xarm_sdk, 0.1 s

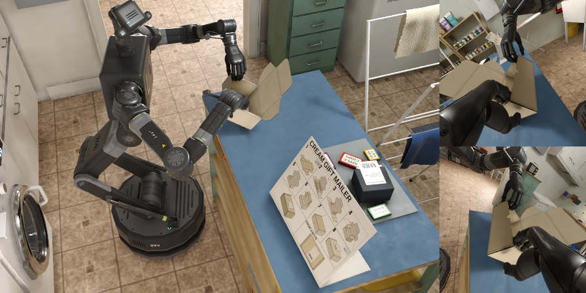R 436 -120 148, -6 17 -98, 41 91 13, 38, tips 15 24 124, 22 74 125, 6 80 127, -13 81 122, -28 73 109. L 437 120 145, -8 -17 -98, -41 90 -12, 23, tips 16 -31 122, 21 -65 125, 5 -72 126, -11 -79 124, -28 -70 109. Base. Camera 402 -1499 1412, -2 68 -73, 100 -2 -4
right.set_servo_cartesian([436.5, -120.2, 148.5, 172.6, -7.2, 156.8])
right.set_gripper_position(336)
right.move_thumb(15.4, 24.3, 124.4)
right.move_index(22.0, 74.1, 125.4)
right.move_middle(5.7, 80.4, 127.4)
right.move_ring(-13.5, 81.4, 122.5)
right.move_little(-27.5, 73.2, 108.9)
left.set_servo_cartesian([436.9, 119.5, 145.2, -172.9, -8.3, -156.5])
left.set_gripper_position(200)
left.move_thumb(16.3, -31.0, 122.5)
left.move_index(20.9, -65.4, 124.6)
left.move_middle(4.8, -71.7, 125.8)
left.move_ring(-11.4, -78.8, 123.7)
left.move_little(-27.6, -70.5, 109.1)
base.move(0.0, 0.0, 0.0)

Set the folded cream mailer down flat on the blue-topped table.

right.set_servo_cartesian([436.2, -130.7, 148.1, 173.4, -7.0, 155.0])
right.set_gripper_position(194)
right.move_thumb(15.4, 22.3, 124.4)
right.move_index(20.2, 59.1, 122.6)
right.move_middle(3.7, 53.4, 117.4)
right.move_ring(-11.5, 55.4, 116.5)
right.move_little(-27.6, 73.1, 108.9)
left.set_servo_cartesian([436.7, 129.0, 144.8, -173.5, -7.6, -154.6])
left.set_gripper_position(45)
left.move_thumb(16.3, -31.1, 122.5)
left.move_index(20.4, -56.2, 121.6)
left.move_middle(4.8, -49.7, 116.8)
left.move_ring(-11.4, -49.8, 114.7)
left.move_little(-27.5, -70.6, 109.1)
